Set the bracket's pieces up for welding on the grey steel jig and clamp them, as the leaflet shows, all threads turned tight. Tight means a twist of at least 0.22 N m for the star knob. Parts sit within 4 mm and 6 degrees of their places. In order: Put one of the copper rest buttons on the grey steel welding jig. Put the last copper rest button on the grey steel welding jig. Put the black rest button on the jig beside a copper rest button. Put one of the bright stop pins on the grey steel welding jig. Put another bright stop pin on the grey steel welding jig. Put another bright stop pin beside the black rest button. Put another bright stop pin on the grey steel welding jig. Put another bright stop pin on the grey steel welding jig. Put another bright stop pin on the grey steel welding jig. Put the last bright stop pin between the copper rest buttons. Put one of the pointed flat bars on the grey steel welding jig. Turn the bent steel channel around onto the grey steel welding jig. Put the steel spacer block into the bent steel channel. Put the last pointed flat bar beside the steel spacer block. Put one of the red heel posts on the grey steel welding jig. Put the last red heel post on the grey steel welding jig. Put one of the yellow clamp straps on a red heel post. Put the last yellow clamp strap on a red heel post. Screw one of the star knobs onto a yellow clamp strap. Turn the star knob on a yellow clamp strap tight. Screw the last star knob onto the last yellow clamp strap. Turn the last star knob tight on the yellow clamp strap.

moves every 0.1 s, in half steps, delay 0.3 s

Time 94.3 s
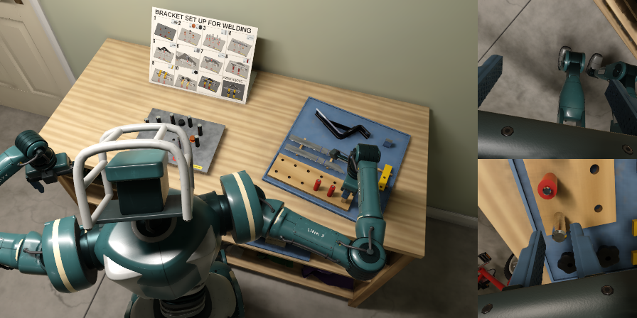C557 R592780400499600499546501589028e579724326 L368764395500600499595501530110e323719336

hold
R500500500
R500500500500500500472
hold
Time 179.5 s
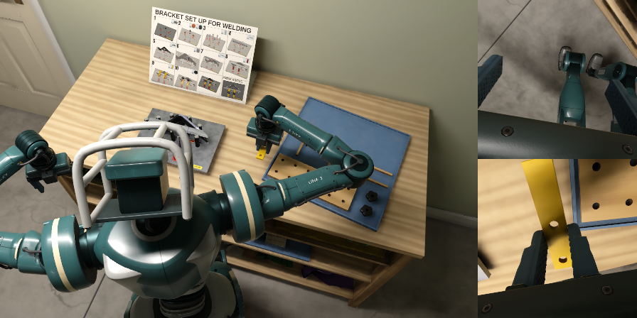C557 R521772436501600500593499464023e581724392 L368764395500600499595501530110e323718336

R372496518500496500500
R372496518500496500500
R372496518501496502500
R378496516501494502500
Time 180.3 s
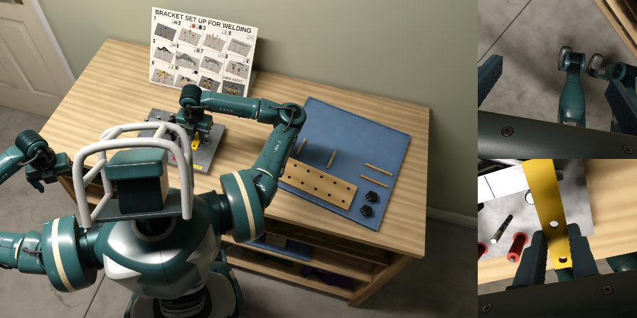C557 R465771444501600499596498471023e538726434 L368764395499600499595501530110e323718336

R481504506
R494502502
hold
hold
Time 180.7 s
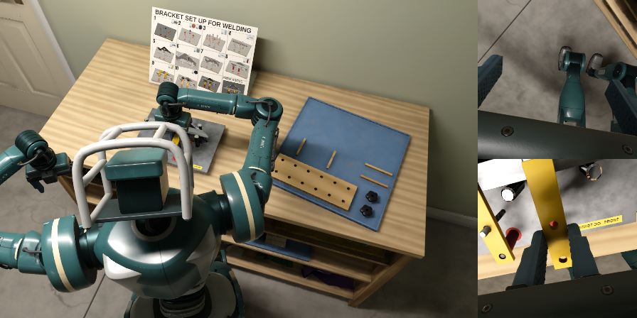C557 R451772447501600499596499472023e524726438 L368764395500600499595501530110e323718336

R502506501502498499500
R504516501
R502522499
R500522500
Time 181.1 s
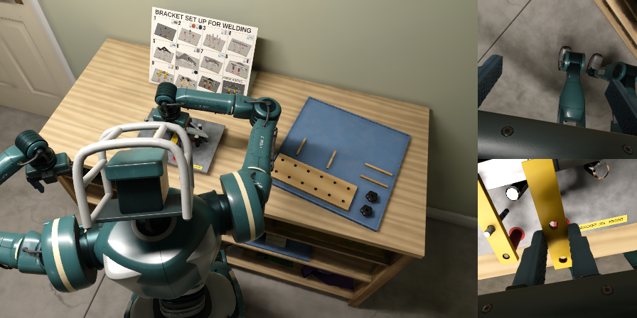C557 R450772447501600499596499472023e523727438 L368764395500600499595501530110e323718336

R500522500
R500518500
R500510500
hold
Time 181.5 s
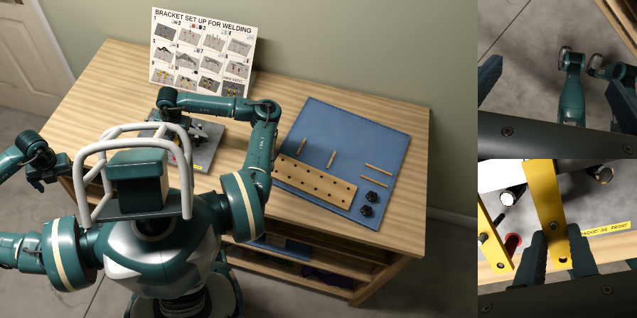C557 R450777447501600500596499473023e524729438 L368764395500600499595501530110e323718336

hold
R502500499500500500510
R502500499500500500509
R500500500
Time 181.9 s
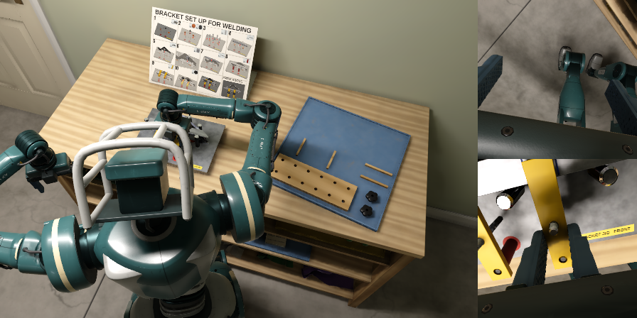C557 R450779447501600500596499473023e524730438 L368764395500600499595501530110e323718336

hold
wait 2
R506482498500498500500
R513464496500496500519
R540462487500488500500
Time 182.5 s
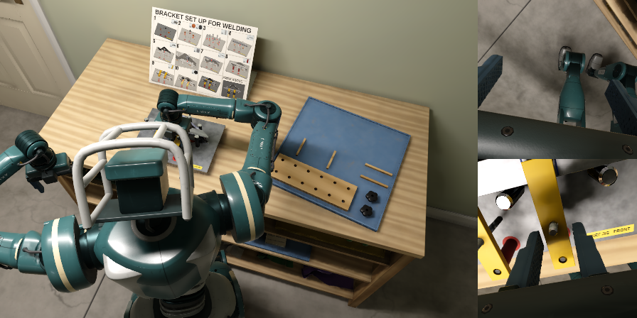C557 R450779447501600500596499473032e524730438 L368764395500600499595501530110e323718336

R568470476500480500500e566484483
R595484469500472500500e596486471
R610496462500466500500
R619504460500464500500
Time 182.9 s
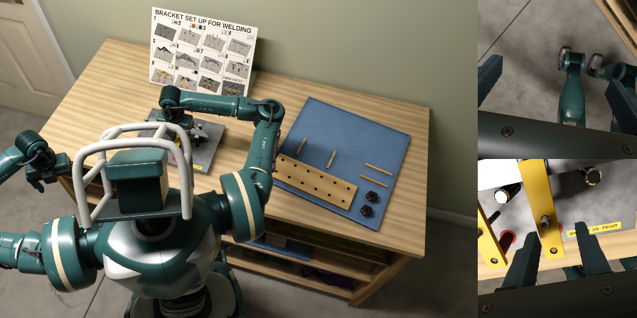C557 R454774445501600500597499477042e528727437 L368764395500600499595501530110e323718336

R619504460500464500500
R621504459499464498500
R621504459498464499500
R621504459498464499500
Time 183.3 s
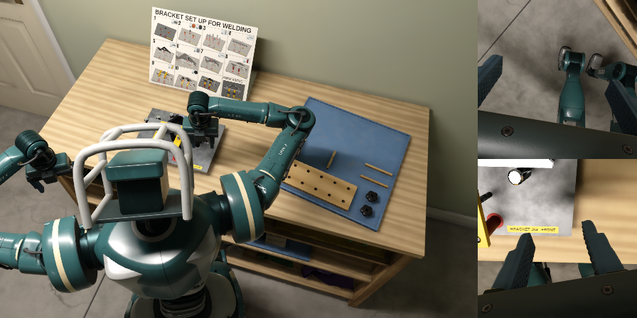C557 R477772438500600501600500501051e551726427 L368764395500600499595500530110e323718336

R621504459499464498500
R621504459499464498500
R621504457499464498500
R621502457499464498500
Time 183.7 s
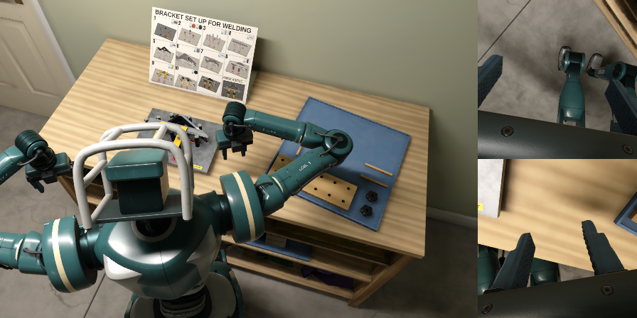C557 R503772428500600500596500528051e574726404 L368764395500600499595500530110e323718336

R621502459499462498500
R621504459499462498500e499494352
R619504460500464500500e485504369
R619504460498464501500e478500386
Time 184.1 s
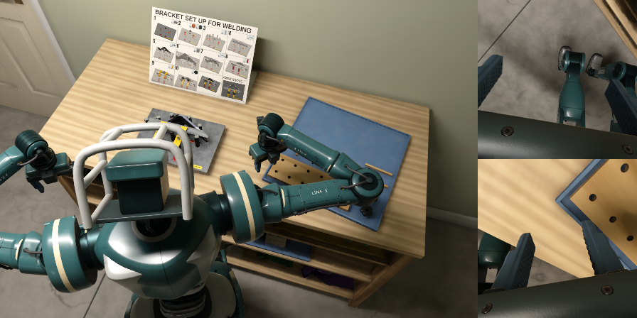C557 R530773419500600501585500552051e587723370 L368764395500600499595500530110e323718336

R621504459499462498500e472500404
R621502457499462498500e472504423
R621502457499464498500e474502439
R621502459499464498500e479502456
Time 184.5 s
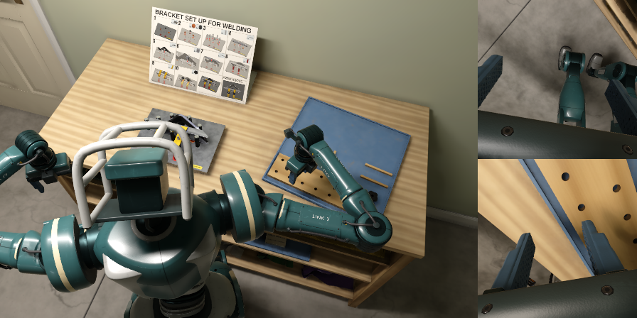C557 R556774410499600500568501574051e584722340 L368764395500600499595501530110e323718336

R619502460499462498500e485504469
R618504460499462498500e491504484
R612508464499466498500e496502493
R591522470499472498500
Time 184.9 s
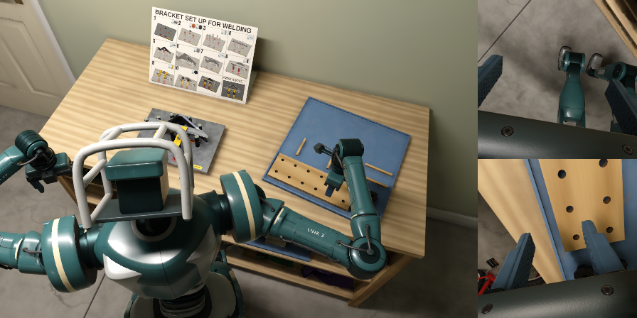C557 R582774400499600500545500589051e578723326 L368764395500600499595501530110e323718336

R569534478499478498500
R541538490499488498500
R516534498
R502520501499498498500
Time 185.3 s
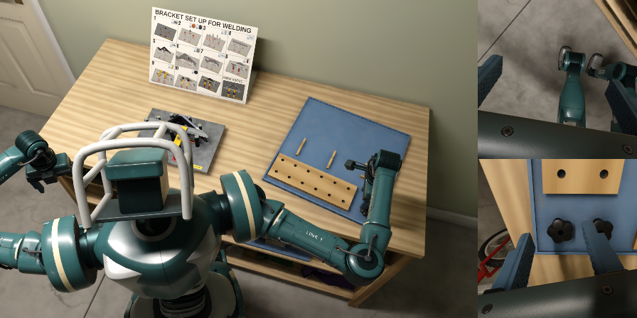C557 R605777392499600500522501598051e577724323 L368764395500600499595501530110e323718336

hold
hold
hold
R500500500
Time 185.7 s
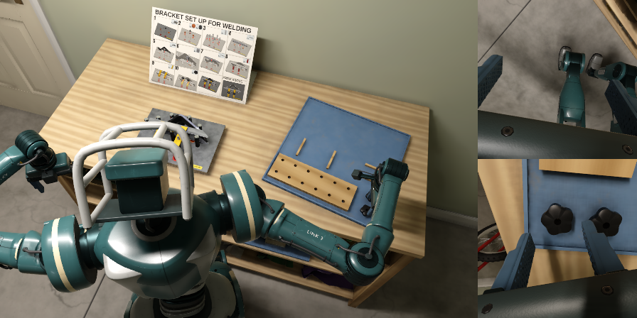C557 R611784390499600499516501599051e577725324 L368764395500600499595501530110e323718336

hold
R500508500
R500522500
R500530500502498499500e500516500
R500532500e497518497
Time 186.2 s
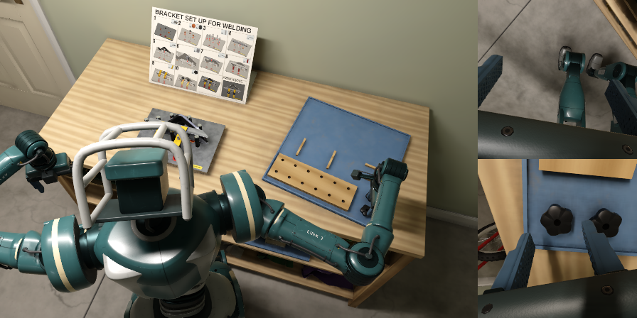C557 R611784390500600499516501599051e577725324 L368764395500600499595501530110e323718336

R500528500e500514500 Le501498502
R500528500
R498522501
hold
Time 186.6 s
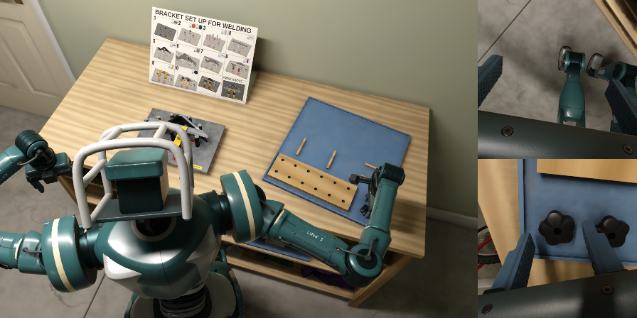C557 R611790390500600500515500599051e577728324 L368763395500600499595501530110e323718336

hold
hold
hold
hold
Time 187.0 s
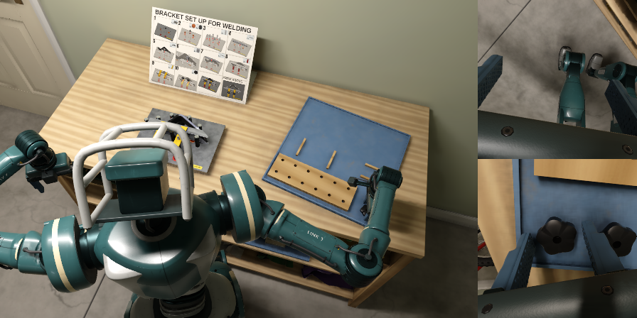C557 R611794390500600500515500599051e577729324 L368764395500600499595501530110e323718336

R501498498
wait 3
R500500500500500500460
R498500501500500500460
R498500501500500500460
R500500500500500500460
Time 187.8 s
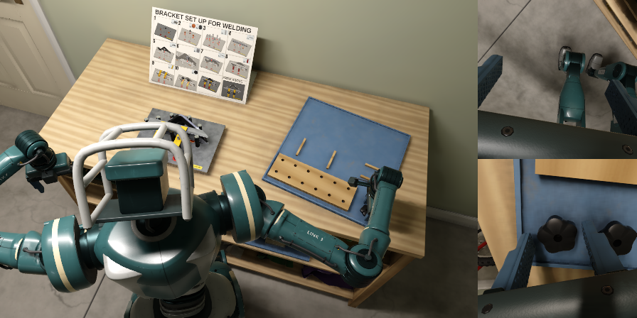C557 R611794390500600500515500599051e577729324 L368764395500600499595501530110e323718336

hold
hold
hold
hold
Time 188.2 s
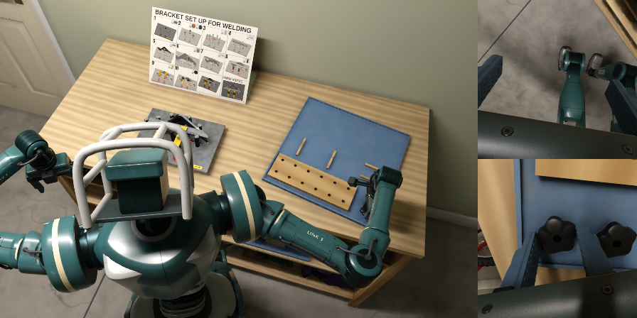C557 R611793390500600500515500599039e577729324 L368764395500600499595501530110e323718336

R500482500
R500460500
R498434501e499482496
R492418502500496500500e499482496
R464420512500484500500
R432434524500472500500
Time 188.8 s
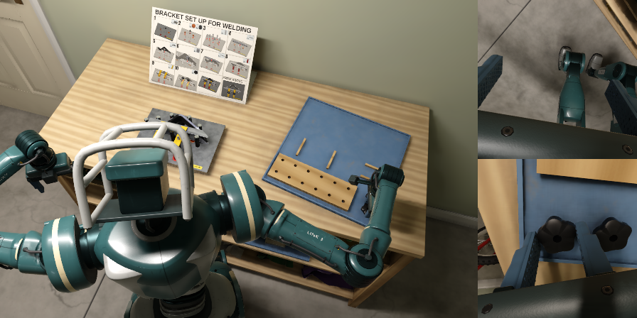C557 R611789390500600500515500599039e577727323 L368764395500600499595501530110e323718336

R404460534500460500500
R387484541501452502500e507504510
R382498544499448502500e513508525 Le500502500
R380500545499448502500e520502540
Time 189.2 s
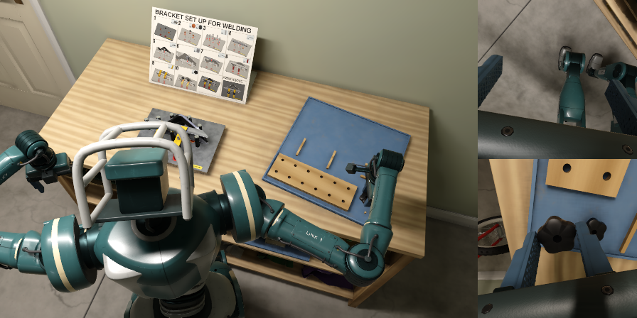C557 R603773393500600501503499600039e577722323 L368764395500600499595501530110e323718336

R377498543501448502500e522500548
R378496545501448502500e528502567
R380500545501448502500e529502585
R380498545501448502500e527500601
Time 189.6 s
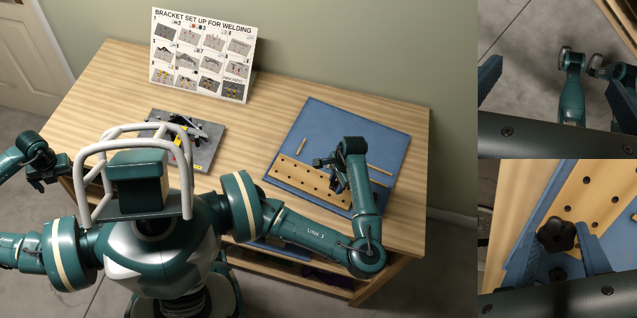C557 R578771402500600500466500594039e579723328 L368764395500600499595501530110e323718336

R377498543501448502500e522500619
R377498543501448502500e511502638
R380498545500448500500e500506652
R378498545500448500500
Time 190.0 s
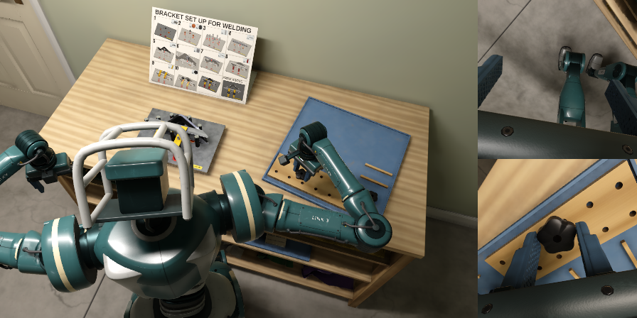C557 R551770412500600500432500574039e585722345 L368764395500600499595501530110e323718336

R377496543501448502500
R379496543501448502500
R379498543501448502500
R379498543501448502500
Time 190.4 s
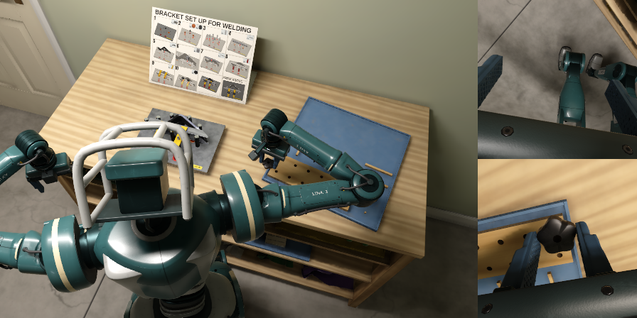C557 R525769422500600499409500542039e585723378 L368764395499600499595501530110e323718336

R379498543501448502500
R380496545500450500500e396500603
R380498545500450500500
R380496545501448502500
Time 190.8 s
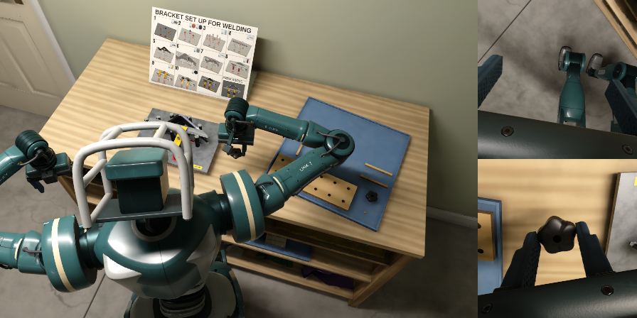C557 R499769431500600499400500503039e570725410 L368764395499600499595501530110e323718336

R382498544501448502500
R382498544502448501500
R382496544502450501500
R387496543502452501500
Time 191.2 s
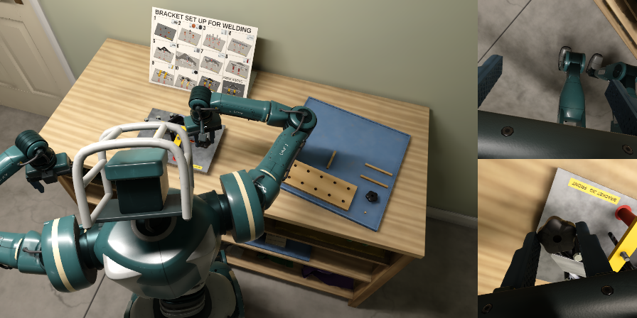C557 R472768441500600498407500465039e545726430 L368764395499600499595501530110e323718336

R401500539501456502500
R420502533501464502500
R443504525502476501500
R465506516502484501500
